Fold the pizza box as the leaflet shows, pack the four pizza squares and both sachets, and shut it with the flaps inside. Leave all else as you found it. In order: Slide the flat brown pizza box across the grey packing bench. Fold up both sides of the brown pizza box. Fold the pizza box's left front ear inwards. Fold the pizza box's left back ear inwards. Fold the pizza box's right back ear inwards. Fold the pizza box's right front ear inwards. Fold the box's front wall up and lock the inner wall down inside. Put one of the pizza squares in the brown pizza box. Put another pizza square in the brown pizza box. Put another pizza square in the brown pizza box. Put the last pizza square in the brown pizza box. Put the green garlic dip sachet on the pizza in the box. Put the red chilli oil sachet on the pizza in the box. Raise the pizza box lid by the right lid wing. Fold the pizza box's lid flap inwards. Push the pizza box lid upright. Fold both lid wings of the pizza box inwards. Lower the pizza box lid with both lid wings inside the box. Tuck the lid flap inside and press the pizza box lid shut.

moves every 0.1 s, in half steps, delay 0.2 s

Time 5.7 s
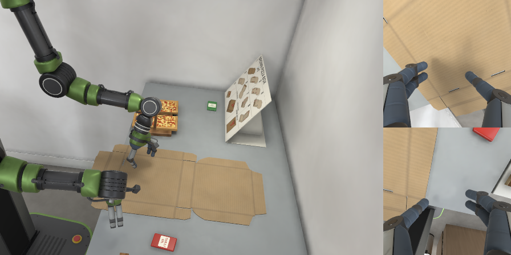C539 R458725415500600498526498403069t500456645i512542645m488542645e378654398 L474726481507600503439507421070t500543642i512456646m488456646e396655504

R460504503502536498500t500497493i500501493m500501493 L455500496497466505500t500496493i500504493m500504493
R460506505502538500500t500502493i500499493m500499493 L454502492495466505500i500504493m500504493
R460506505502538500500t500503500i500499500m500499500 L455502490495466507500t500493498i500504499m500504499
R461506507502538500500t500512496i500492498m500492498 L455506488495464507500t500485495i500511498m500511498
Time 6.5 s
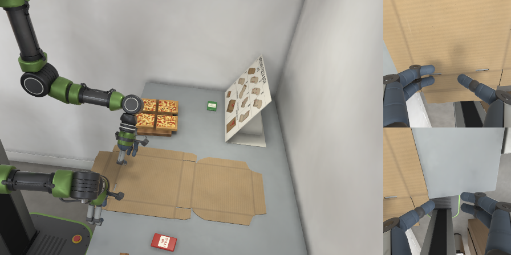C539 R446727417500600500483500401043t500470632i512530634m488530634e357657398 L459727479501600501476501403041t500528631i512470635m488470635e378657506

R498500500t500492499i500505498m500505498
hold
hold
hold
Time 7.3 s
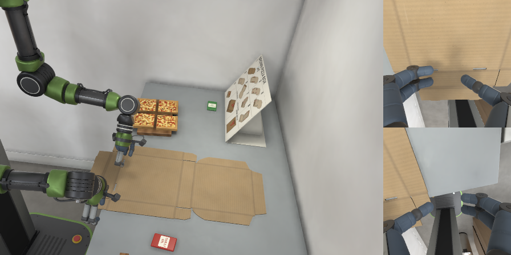C539 R445728417500600500479500402046t500468630i512531631m488531631e356657398 L458728478500600500479500402046t500532629i512469631m488469631e377657506

hold
hold
B503503503
B513510512
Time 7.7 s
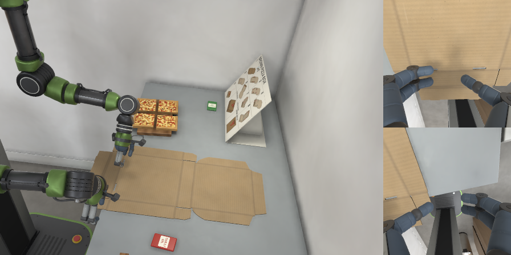C539 R444728417500600500479500402046t500468630i512531631m488531631e356657398 L458728478500600500479500402046t500532629i512469631m488469631e377657506

R500500500 B526520524
B535527532
L511506508 B537530534
B532526529
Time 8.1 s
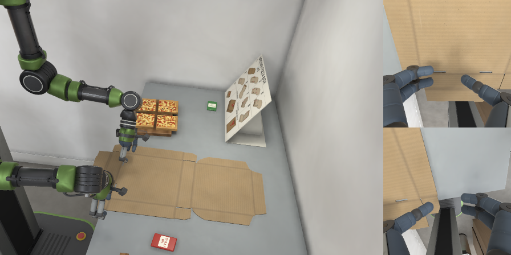C539 R455727427500600500485500401046t500468630i512531631m488531631e369657403 L465727489501600500485500401046t500532629i512469631m488469631e384657513

B521516519
hold
hold
hold
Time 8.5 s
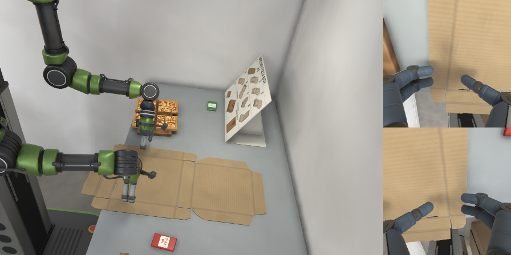C539 R470728441499600499491499400046t500468630i512531631m488531631e382657410 L476729504499600499490499400046t500532629i512469631m488469631e390657521

hold
hold
hold
hold
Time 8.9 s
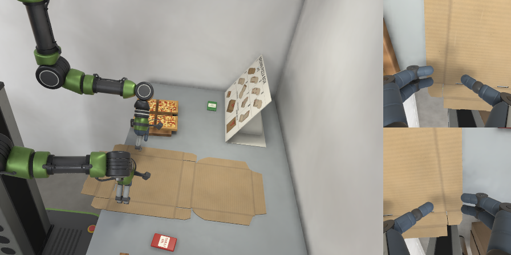C539 R467727439500600500490500400046t500468630i512531631m488531631e382657410 L473727501501600500490500400046t500532629i512469631m488469631e390657520

hold
hold
hold
hold
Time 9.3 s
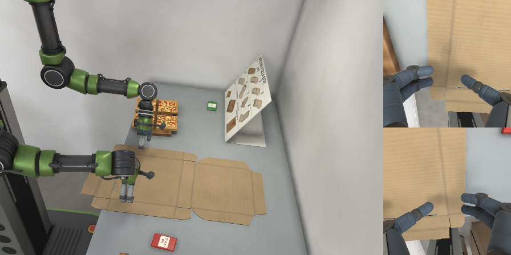C539 R468728440500600500490500400046t500468630i512531631m488531631e382657410 L474728502500600500490500400046t500532629i512469631m488469631e390657520

hold
hold
hold
R496508500e500508500 L496508500e500508500
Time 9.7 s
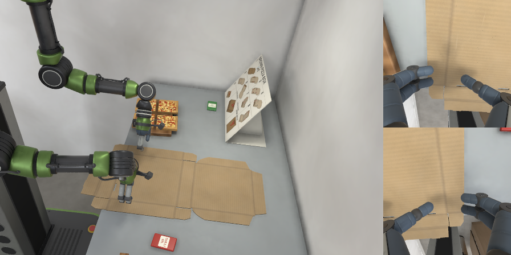C539 R468728439500600500490500400046t500468630i512531631m488531631e382657410 L474728502500600500490500400046t500532629i512469631m488469631e390657520

R496520500e500522500 L496520500e500522500
R496532498e500534500 L496532498e500534500
R498534500e500536500 L498534500e502536500
Re500526500 Le502526500
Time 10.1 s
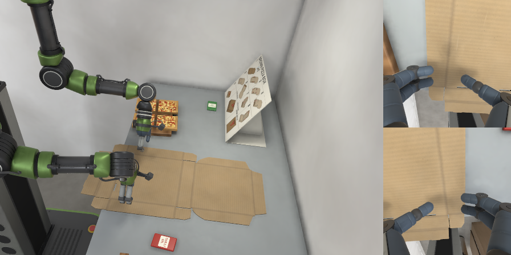C539 R468730439500600500490500400046t500468630i512531631m488531631e382659410 L474730502500600500490500400046t500532629i512469631m488469631e390659520

hold
R498502500
hold
hold
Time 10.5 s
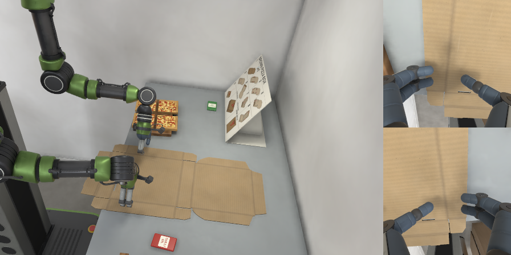C539 R468733440500600500490500400046t500468630i512531631m488531631e382663410 L474733502500600500490500400046t500532629i512469631m488469631e390663520

hold
hold
R502522502 L502522500
R504542504 L502544502
R504550504 L502552502
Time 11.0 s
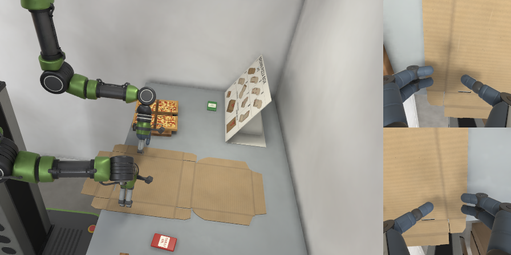C539 R468733439500600500490500400046t500468630i512531631m488531631e382663410 L474733502500600500490500400046t500532629i512469631m488469631e390663520

R502544502 L502546502
R500536500 L502536500
R498530500 L498530500
R498520500 L498520500
